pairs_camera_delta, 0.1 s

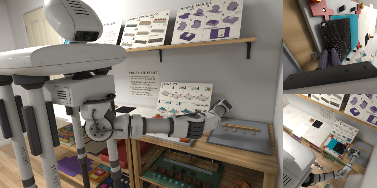R 336 214 1091, -54 64 55, -64 -73 23, 13. Base. Camera 1326, -7 -97 -23

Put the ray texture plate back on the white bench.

position x=-2 y=-21 z=-4 rotation rx=+3.4 ry=-1.6 rz=+5.5 | base forward=+0 left=+0 turn_left=+0.0
